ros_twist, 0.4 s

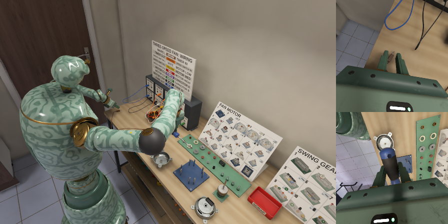R 449 -339 261, -1 1 -100, 100 0 -1, 33. L 430 316 53, 63 10 -77, 16 -99 1, 22. Base. Camera -36 -871 932, 52 61 -60, 78 -62 4

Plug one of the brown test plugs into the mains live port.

right_twist: {linear: {x: 0.000, y: 0.000, z: 0.000}, angular: {x: 0.00, y: 0.00, z: 0.00}}
right_gripper: {position: 0.001}
left_twist: {linear: {x: -0.005, y: 0.010, z: -0.046}, angular: {x: -0.02, y: -0.01, z: -0.61}}
left_gripper: {position: 0.022}
cmd_vel: {linear: {x: 0.000, y: 0.000}, angular: {z: 0.000}}
